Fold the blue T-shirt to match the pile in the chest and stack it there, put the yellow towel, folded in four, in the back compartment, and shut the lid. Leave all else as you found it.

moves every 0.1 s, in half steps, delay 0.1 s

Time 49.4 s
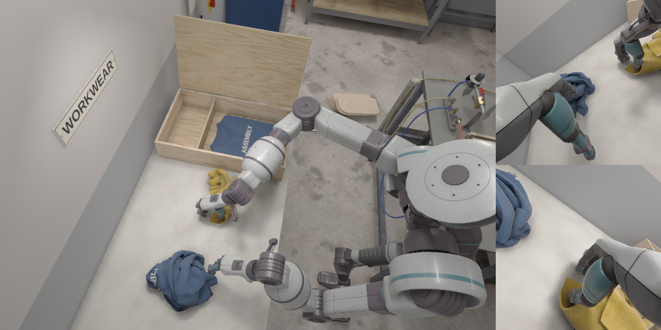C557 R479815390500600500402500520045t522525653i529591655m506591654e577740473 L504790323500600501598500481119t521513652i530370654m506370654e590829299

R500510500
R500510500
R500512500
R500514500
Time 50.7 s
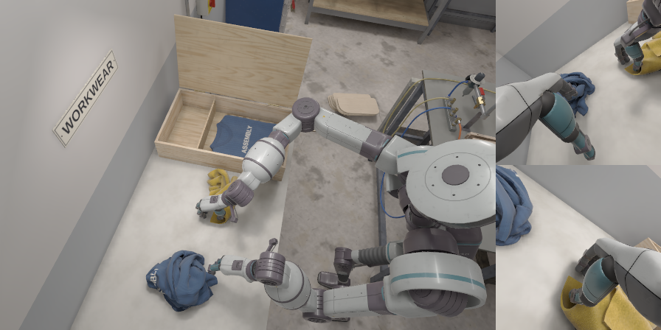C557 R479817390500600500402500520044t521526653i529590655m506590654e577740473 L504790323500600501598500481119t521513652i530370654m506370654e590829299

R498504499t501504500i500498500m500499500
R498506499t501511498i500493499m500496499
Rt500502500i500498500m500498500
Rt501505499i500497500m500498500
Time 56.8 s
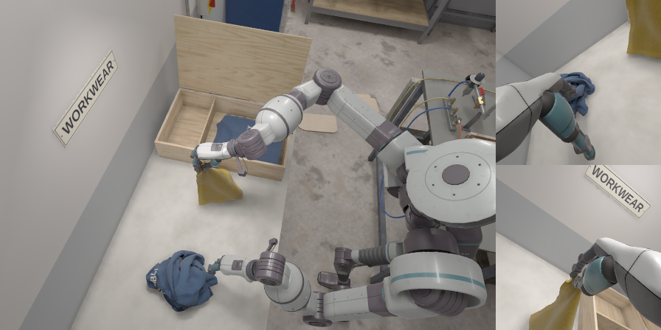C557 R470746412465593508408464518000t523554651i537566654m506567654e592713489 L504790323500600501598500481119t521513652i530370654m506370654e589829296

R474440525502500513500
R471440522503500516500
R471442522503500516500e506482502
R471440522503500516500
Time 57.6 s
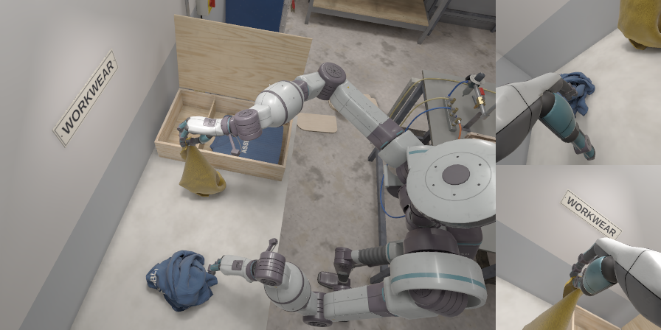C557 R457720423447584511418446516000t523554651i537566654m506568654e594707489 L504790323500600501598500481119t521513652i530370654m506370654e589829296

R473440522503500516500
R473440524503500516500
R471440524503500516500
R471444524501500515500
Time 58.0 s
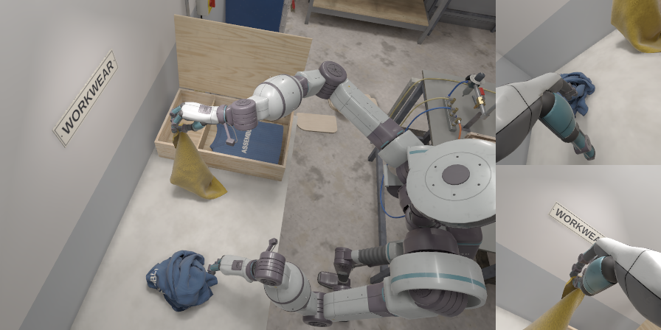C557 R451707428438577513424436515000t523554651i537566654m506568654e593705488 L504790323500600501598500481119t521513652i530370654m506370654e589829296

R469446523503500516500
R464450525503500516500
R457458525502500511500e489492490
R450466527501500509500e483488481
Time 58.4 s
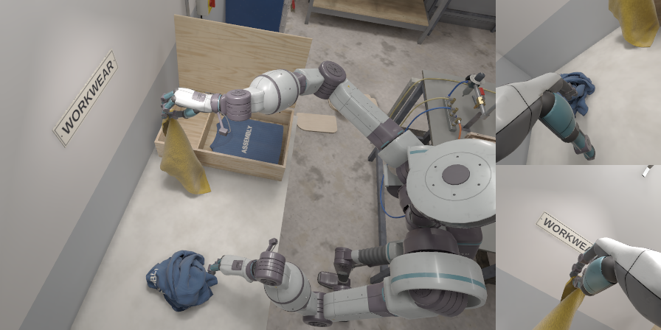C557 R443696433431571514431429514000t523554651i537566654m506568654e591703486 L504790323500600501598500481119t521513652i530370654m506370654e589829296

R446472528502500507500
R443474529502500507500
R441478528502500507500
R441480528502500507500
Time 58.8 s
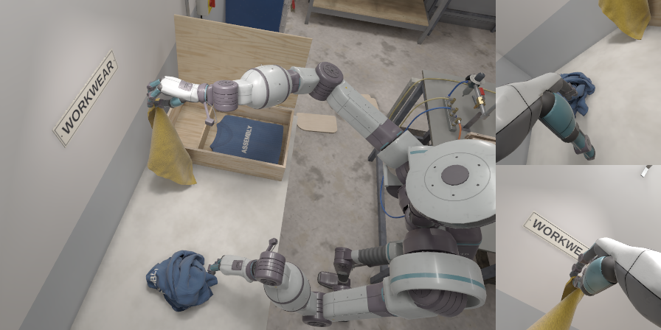C557 R430690440428568515434426513000t523554651i537566654m506568654e586702481 L504790323500600501598500481119t521513652i530370654m506370654e589829296

R441480528502500507500
R446480528500500506500
R467486516501500504500
hold
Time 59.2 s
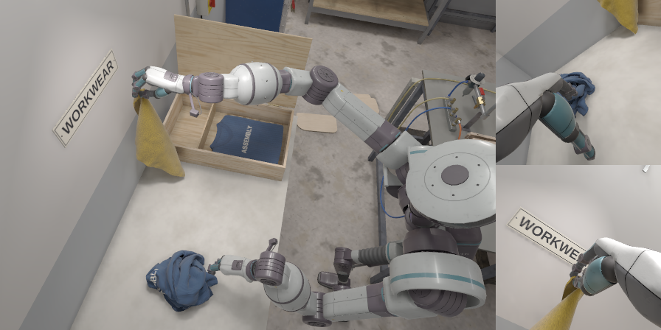C557 R420686445426565515436424512000t523554651i537566654m506568654e581701475 L504790323500600501598500481119t521513652i530370654m506370654e589829296

R502500501
hold
R500500500499500502500
hold
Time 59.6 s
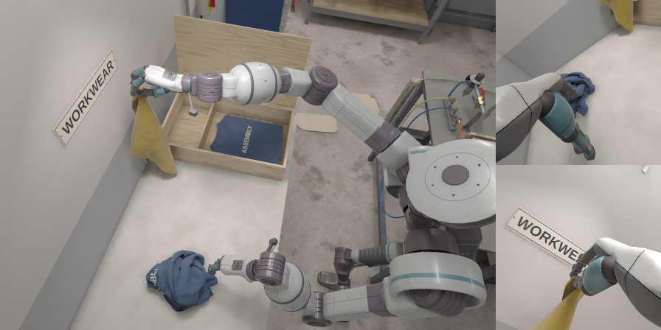C557 R420686445425564515437424512000t523554651i537566654m506568654e581701475 L504790323500600501598500481119t521513652i530370654m506370654e589829296

hold
hold
hold
hold
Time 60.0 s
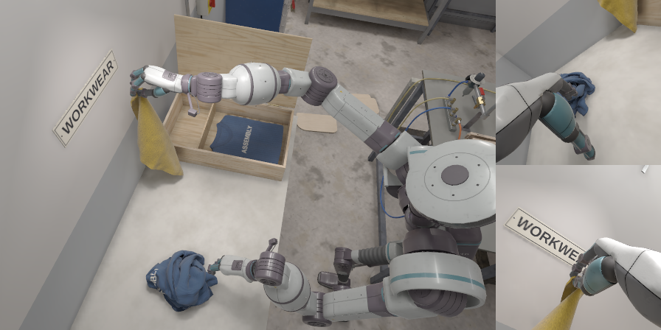C557 R420686445425564515437423512000t523554651i537566654m506568654e581702475 L504790323500600501598500481119t521513652i530370654m506370654e589829296

hold
hold
hold
hold
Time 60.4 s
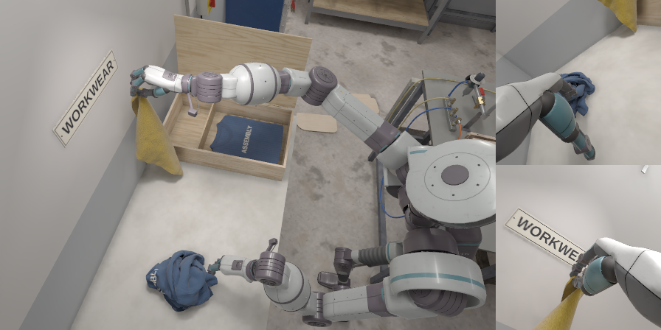C557 R420686445425564515437423512000t523554651i537566654m506568654e581702475 L504790323500600501598500481119t521513652i530370654m506370654e589829296

hold
hold
hold
hold
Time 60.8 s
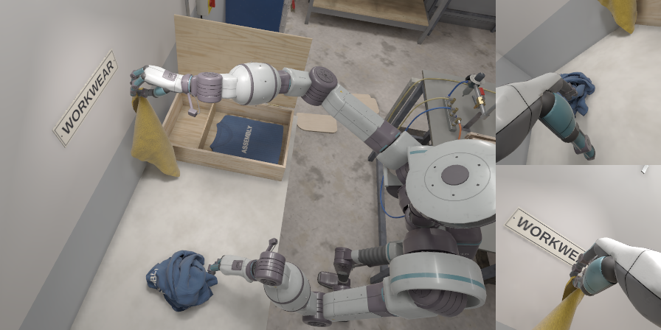C557 R420686445425564515437423512000t523554651i537566654m506568654e581702475 L504790323500600501598500481119t521513652i530370654m506370654e589829296

hold
hold
hold
hold
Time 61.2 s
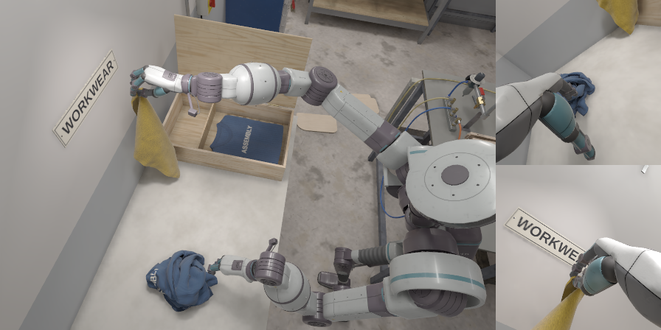C557 R420686445425564515437423513000t523554651i537566654m506568654e581702475 L504790323500600501598500481119t521513652i530370654m506370654e589829296

hold
hold
hold
hold
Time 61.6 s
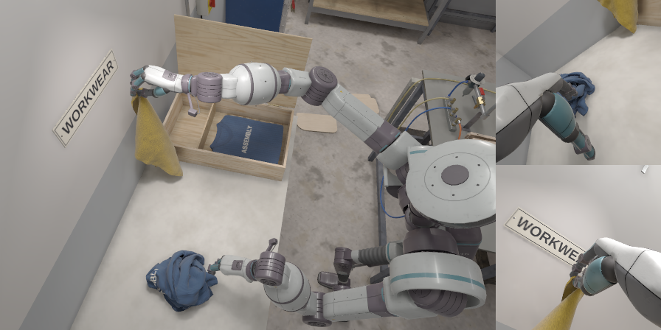C557 R420686445425564515437423512000t523554651i537566654m506568654e581702475 L504790323500600501598500481119t521513652i530370654m506370654e589829296

hold
hold
hold
hold
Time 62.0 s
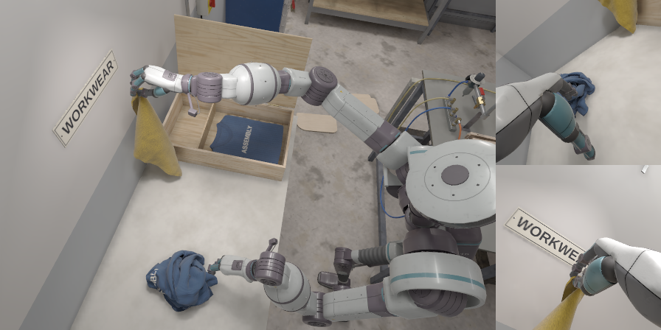C557 R420686445425564515437423513000t523554651i537566654m506568654e581702475 L504790323500600501598500481119t521513652i530370654m506370654e589829296

hold
hold
R496526501499500497500
R491554501499500496500
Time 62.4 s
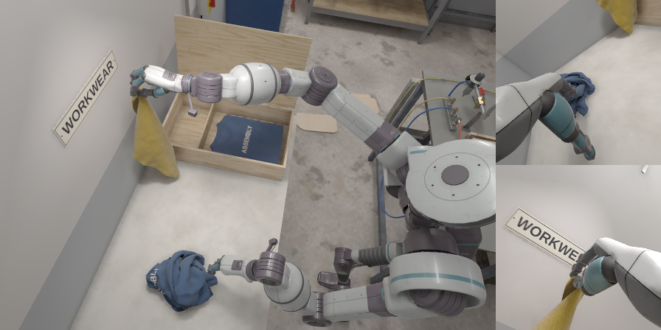C557 R420686445425564515437423513000t523554651i537566654m506568654e581702475 L504790323500600501598500481119t521513652i530370654m506370654e589829296

R487568502500500494500
R485566501498500493500
R487564502498500493500
R489564501498500493500
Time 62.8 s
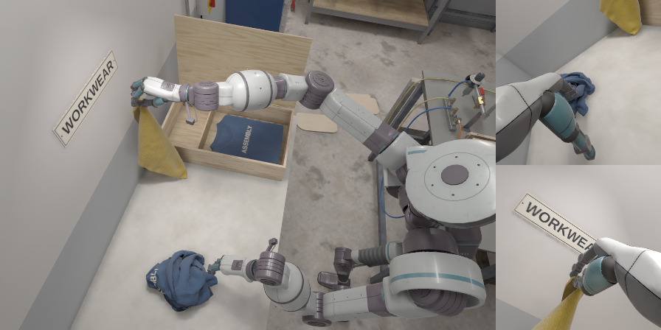C557 R417702445429569514433427513000t523554651i537566654m506568654e579708475 L504790323500600501598500481119t521513652i530370654m506370654e589829296

R489564501498500493500
R489564502498500493500
R487566502500500494500
R487566500500500494500
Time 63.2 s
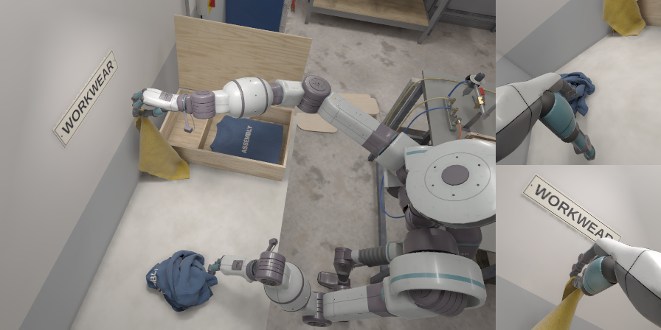C557 R414716446432572514429431514000t523554651i537566654m506568654e577713474 L504790323500600501598500481119t521513652i530370654m506370654e589829296

R488564498498500495500
R489564501498500495500
R489562502498500493500e493516491
R490562503498500493500e491514490
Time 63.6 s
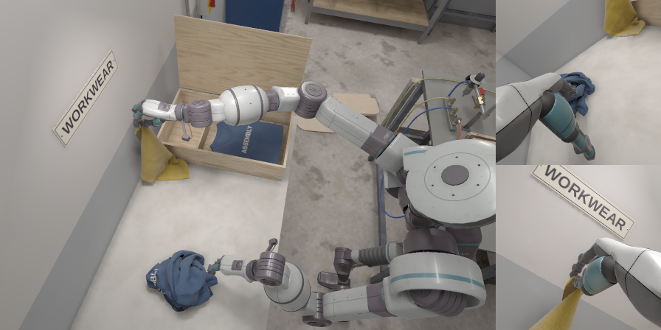C557 R412728445435575513427434515000t523554651i537566654m506568654e576717472 L504790323500600501598500481119t521513652i530370654m506370654e589829296

R493560502500500494500
R496560501500500494500
R498560499498500493500
R499560502498500493500
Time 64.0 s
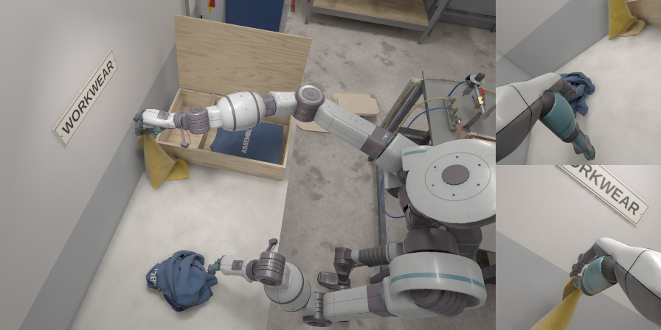C557 R411743446439579512423438515000t523554651i537566654m506568654e574722470 L504790323500600501598500481119t521513652i530370654m506370654e589829296

R501558503498500493500
R501558503498500493500
R499558502500500494500
R499558502500500494500
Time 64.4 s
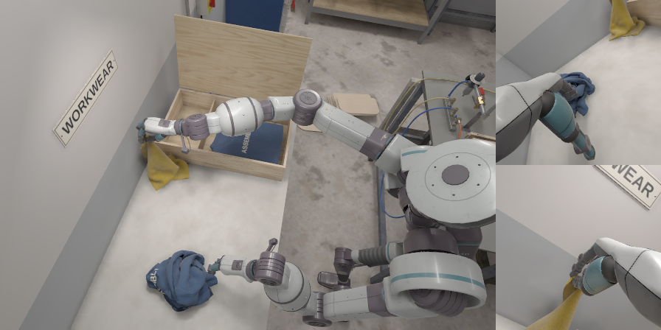C557 R411756446443581511420442516000t523554651i537566654m506568654e573727469 L504790323500600501598500481119t521513652i530370654m506370654e589829296

R500560500498500493500
R499560502498502493500
R499558502498502493500
R500558500498500493500
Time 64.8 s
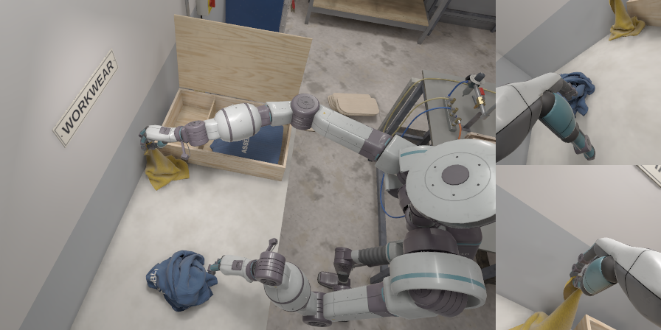C557 R411769447447584511417446517000t523554651i537566654m506568654e572732467 L504790323500600501598500481119t521513652i530370654m506370654e589829296

R502558501498500493500
R504556499500500494500
R511556499499500491500
R518554498497500490500
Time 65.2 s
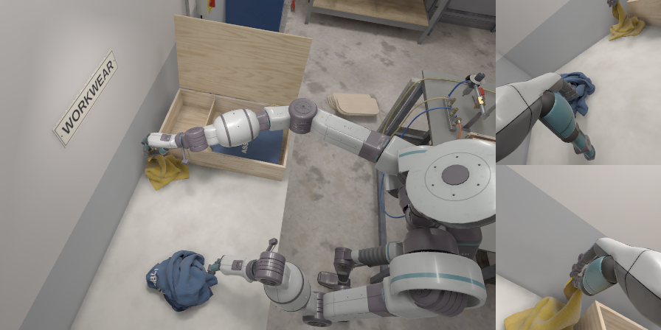C557 R412782446452587510414451517000t523554651i537566654m506568654e571736466 L504790323500600501598500481119t521513652i530370654m506370654e589829296

R520550496498500489500
R522552497498500489500
R525552496498500489500
R525552496498500489500
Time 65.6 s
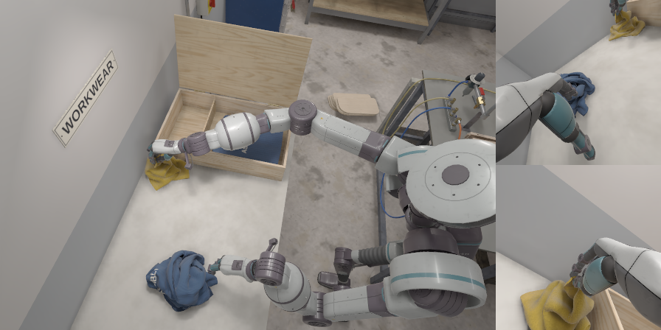C557 R417793446459591508411458518000t523554651i537566654m506568654e573739467 L504790323500600501598500481119t521513652i530370654m506370654e589829296

R523550493498500489500
R521546495498500489500
R514530496499500491500
hold
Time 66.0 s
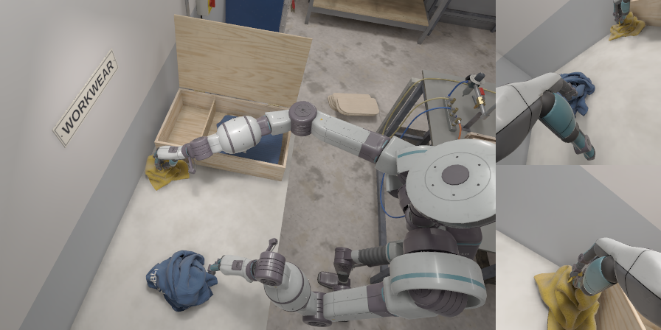C557 R421802445466594507408465519000t523554651i537566654m506568654e573741468 L504790323500600501598500481119t521513652i530370654m506370654e589829296

hold
hold
Ri492482492
Rt501515493i493491495m500499498
Rt499489501i495511500m500514501
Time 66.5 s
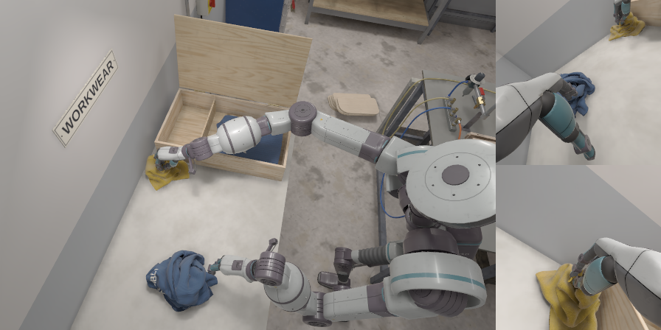C557 R421802444466594507408466519000t523554651i536566654m506567653e573741468 L504790323500600501598500481119t521513652i530370654m506370654e589829296

Rt500470503i498522501m500518501
Rt501467503i498524501m500522501
Ri499518500
Rt500492500i499507500m500508500
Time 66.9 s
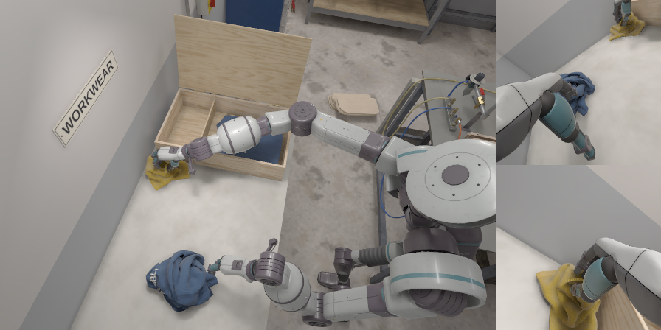C557 R421802444466594507408466519043t521526654i530589655m506590655e573741468 L504790323500600501598500481119t521513652i530370654m506370654e589829296

Rm500501500
hold
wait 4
R504494499
R507484498i500501500m500501500
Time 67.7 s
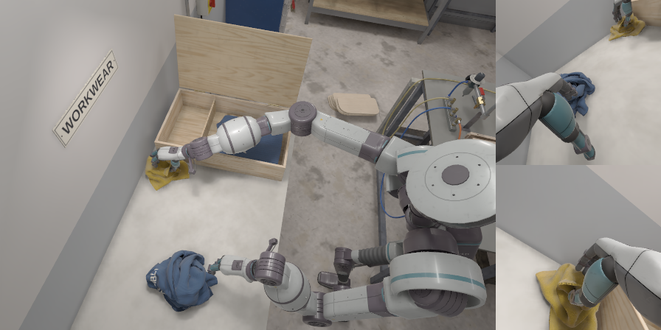C557 R422802444466594507408466519050t521522654i530593655m506593655e573741468 L504790323500600501598500481119t521513652i530370654m506370654e589829296

R513466494499500497500t500499500m500502500
R520452492498500493500m500501500
R524438491499500491500t500497500i500503500m500503500
R527434488499498491500t500499500i500501500m500501500
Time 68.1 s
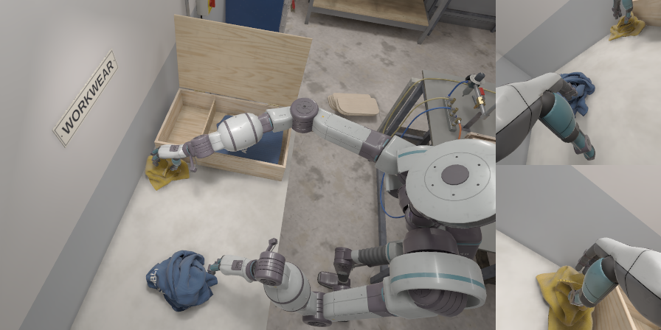C557 R425794443469595506407468519052t521522654i530594655m505595655e575735472 L504790323500600501598500481119t521513652i530370654m506370654e589829296

R530428487499498491500t500496500i500504500m500503500e514450522
R529434489499500491500e511452517
R518458491i500502500
hold
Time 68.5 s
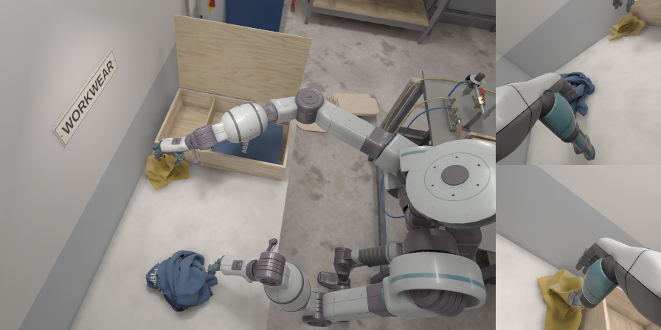C557 R431780440474596505405473519059t521518654i530598655m505598655e578726475 L504790323500600501598500481119t521513652i530370654m506370654e589828296

hold
hold
hold
R500498500
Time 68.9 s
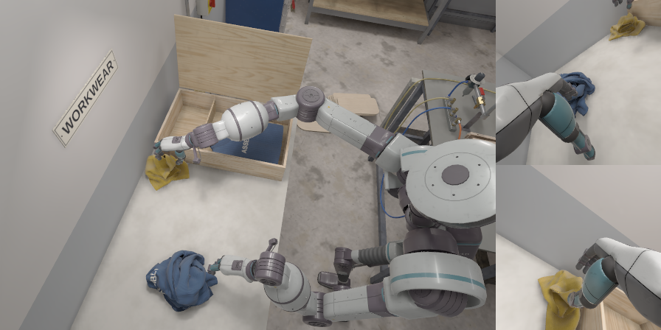C557 R431780440475597505405474519060t521518654i530598655m505598655e577726475 L504790323500600501598500481119t521513652i530370654m506370654e589829296

R500496500
hold
hold
hold
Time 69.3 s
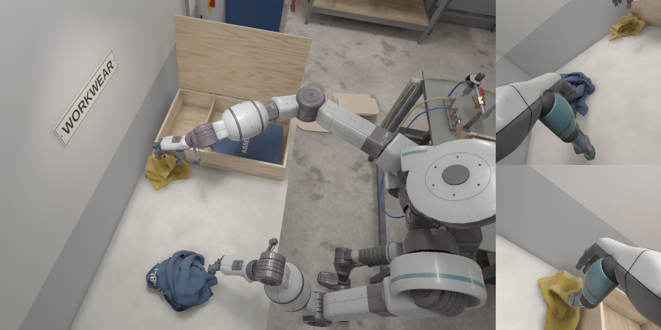C557 R431780440475597505405474519060t521518654i530598655m505598655e577726475 L504790323500600501598500481119t521513652i530370654m506370654e589829296

R526494481501498498500t500498500i500502500m500502500
R550486465499494497500t500499500i500501500m500501500
R564480457499494497500t500497500i500503500m500503500
R564482457499494496500t500499500i500501500m500501500
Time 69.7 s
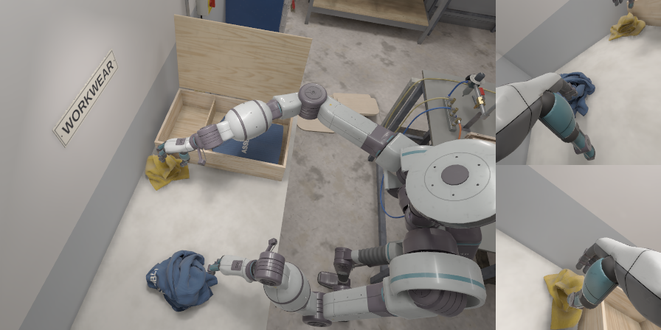C557 R438778436475597504405475517062t521517654i530599655m505599655e580725478 L504790323500600501598500481119t521513652i530370654m506370654e589829296

R563486454500494494500t500496500i500504500m500504500
R562486456498494493500t500499500i500501500m500501500
R562486456498492495500t500496500i500504500m500504500
R562484456499492496500t500499500i500501500m500502500
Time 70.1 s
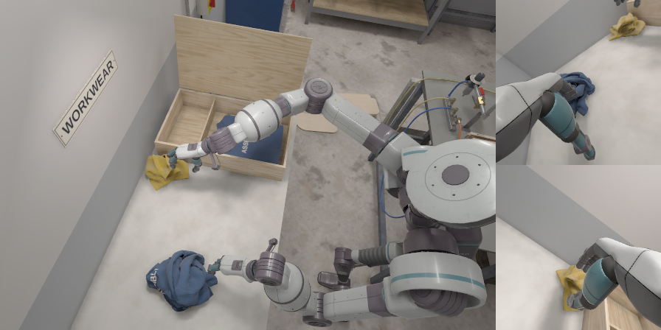C557 R453774425478598503403478512068t521514654i530602655m505602655e587722485 L504790322500600501598500481119t521513652i530370654m506370654e589829296

R562484456500494494500t500496500i500504500m500504500e516480514
R563484454500494494500t500498500i500502500m500502500
R561488453500494494500t500495500i500504500m500504500
R559494451498494495500t500498500i500502500m501502500
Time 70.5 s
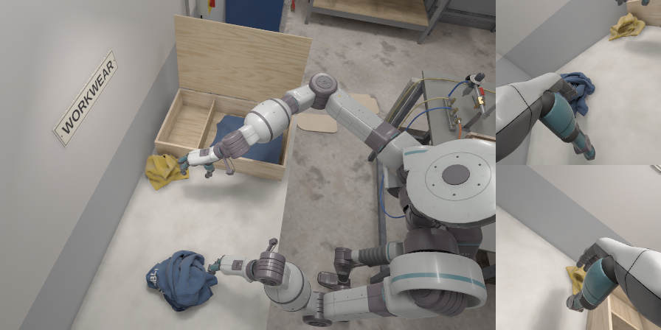C557 R467771415481598502402481508075t521510654i530606655m505606655e590719488 L504790323500600501598500481119t521513652i530370654m506370654e589829296

R558500450498492495500t500497500i500503500m501503500
R556508448500492494500t500497500i500503500m500503500
R555514445500494494500
R554516441500494494500t500497500i500502500m500502500e495496496
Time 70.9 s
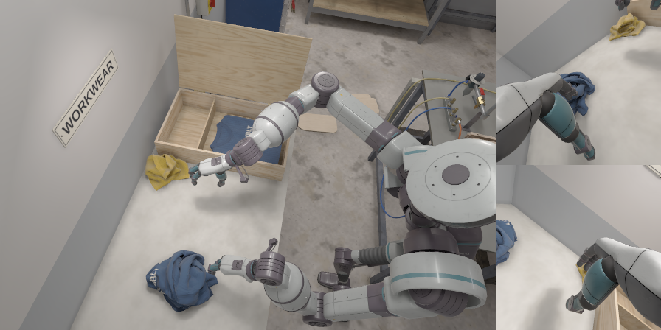C557 R479772404484599501401484503083t521507654i530610655m506610655e591719489 L504790323500600501598500481119t521513652i530370654m506370654e589829296

R554518441500494494500i500502500m500502500e492496493
R554518441500492494500t500498500i500502500m500502500e489500490
R554518442500492494500e489502490
R554520442500494494500t500498500i500502500m500502500
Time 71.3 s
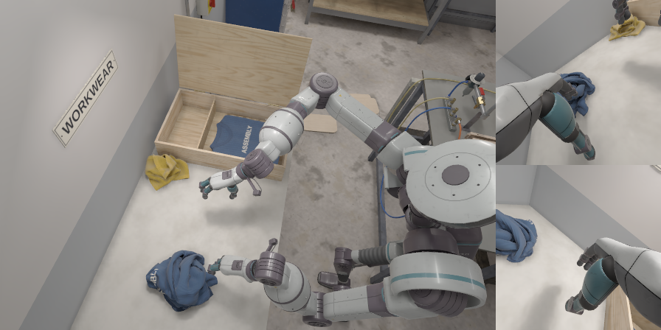C557 R491777391488599500401488498087t521505654i530612655m506612655e590719487 L504790323500600501598500481119t521513652i530370654m506370654e589829296

R553518440500494494500
R549518445500494494500
R531510466
R512504489499498497500
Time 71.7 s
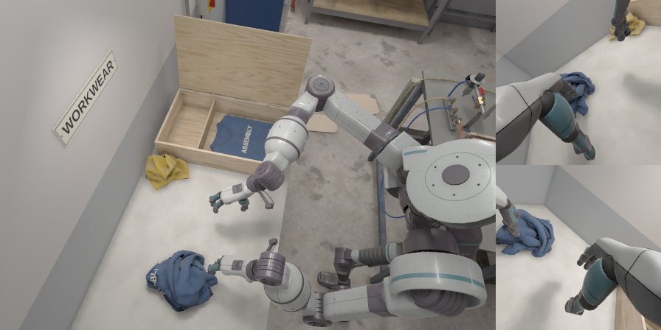C557 R500780381491600500401491494089t521503654i530613655m506613655e586720484 L504790322500600501598500481119t521513652i530370654m506370654e589829296

R502500501
hold
R498500499
R499502497 L500502500e502498488
